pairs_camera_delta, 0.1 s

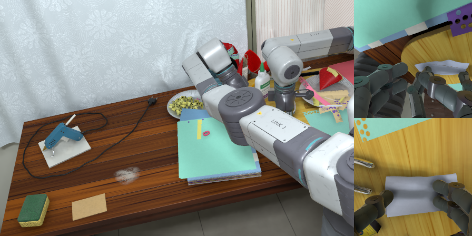R 334 11 1303, 16 67 73, -8 74 -67, 50, tips 0 -34 145, 12 33 146, -12 34 146. L 240 -3 1266, 56 81 17, 51 -50 71, 13, tips 0 16 146, 12 -15 146, -12 -15 146. Camera 917, -14 -77 -62

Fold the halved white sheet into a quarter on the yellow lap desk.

R: position x=+1 y=-1 z=+5 rotation rx=-1.1 ry=+0.1 rz=+0.1 grip=+30 thumb thumb_x=+0 thumb_y=-16 thumb_z=+0 index index_x=+0 index_y=+14 index_z=+0 middle middle_x=+0 middle_y=+14 middle_z=+0 | L: position x=+0 y=+0 z=+0 grip=+1 thumb thumb_x=+0 thumb_y=+1 thumb_z=+0 index index_x=+0 index_y=+0 index_z=+0 middle middle_x=+0 middle_y=+0 middle_z=+0
